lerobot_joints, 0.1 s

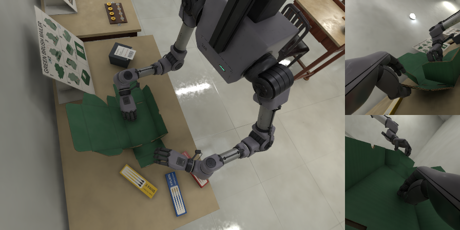R joints 2 0 102 60 -83 -71, 432 -75 794, 12 42 -90, 23 87 44, 0, tips 12 50 120, 21 50 125, 5 54 125, -11 51 122, -29 52 109. L joints -15 30 113 107 -41 -77, 428 181 873, 46 -59 -66, -41 52 -75, 41, tips 15 -18 124, 23 -74 126, 5 -74 125, -13 -75 121, -34 -75 109. Torso joints 454. Base. Camera 585 268 1718, -35 -24 -91, -82 55 17
{"right_j1.pos": 1.7, "right_j2.pos": -0.4, "right_j3.pos": 101.9, "right_j4.pos": 59.6, "right_j5.pos": -83.4, "right_j6.pos": -71.3, "right_grip.pos": 0, "right_thumb_x.pos": 11.9, "right_thumb_y.pos": 49.8, "right_thumb_z.pos": 120.5, "right_index_x.pos": 20.6, "right_index_y.pos": 49.6, "right_index_z.pos": 125.1, "right_middle_x.pos": 5.0, "right_middle_y.pos": 53.7, "right_middle_z.pos": 125.4, "right_ring_x.pos": -11.1, "right_ring_y.pos": 51.0, "right_ring_z.pos": 121.7, "right_little_x.pos": -29.1, "right_little_y.pos": 52.2, "right_little_z.pos": 109.5, "left_j1.pos": -15.0, "left_j2.pos": 30.2, "left_j3.pos": 113.4, "left_j4.pos": 106.8, "left_j5.pos": -41.5, "left_j6.pos": -77.1, "left_grip.pos": 43, "left_thumb_x.pos": 15.1, "left_thumb_y.pos": -17.8, "left_thumb_z.pos": 124.5, "left_index_x.pos": 22.9, "left_index_y.pos": -73.8, "left_index_z.pos": 125.8, "left_middle_x.pos": 5.0, "left_middle_y.pos": -74.1, "left_middle_z.pos": 125.4, "left_ring_x.pos": -13.3, "left_ring_y.pos": -75.0, "left_ring_z.pos": 121.5, "left_little_x.pos": -33.9, "left_little_y.pos": -74.9, "left_little_z.pos": 109.1, "t1.pos": 454.1, "forward.pos": 0.0, "left.pos": 0.0, "turn_left.pos": 0.0}

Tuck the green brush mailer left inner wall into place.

{"right_j1.pos": 1.8, "right_j2.pos": -0.7, "right_j3.pos": 100.5, "right_j4.pos": 58.7, "right_j5.pos": -83.1, "right_j6.pos": -71.9, "right_grip.pos": 0, "right_thumb_x.pos": 15.9, "right_thumb_y.pos": 59.7, "right_thumb_z.pos": 114.5, "right_index_x.pos": 19.6, "right_index_y.pos": 40.0, "right_index_z.pos": 121.1, "right_middle_x.pos": 5.0, "right_middle_y.pos": 45.7, "right_middle_z.pos": 122.8, "right_ring_x.pos": -11.6, "right_ring_y.pos": 51.1, "right_ring_z.pos": 121.6, "right_little_x.pos": -29.2, "right_little_y.pos": 52.2, "right_little_z.pos": 109.5, "left_j1.pos": -16.0, "left_j2.pos": 23.2, "left_j3.pos": 123.9, "left_j4.pos": 86.3, "left_j5.pos": -44.2, "left_j6.pos": -59.7, "left_grip.pos": 41, "left_thumb_x.pos": 15.6, "left_thumb_y.pos": -19.4, "left_thumb_z.pos": 124.4, "left_index_x.pos": 23.3, "left_index_y.pos": -73.8, "left_index_z.pos": 125.9, "left_middle_x.pos": 5.0, "left_middle_y.pos": -73.2, "left_middle_z.pos": 125.5, "left_ring_x.pos": -12.9, "left_ring_y.pos": -75.1, "left_ring_z.pos": 121.4, "left_little_x.pos": -34.1, "left_little_y.pos": -74.8, "left_little_z.pos": 108.9, "t1.pos": 453.1, "forward.pos": 0.1, "left.pos": 0.0, "turn_left.pos": 0.0}
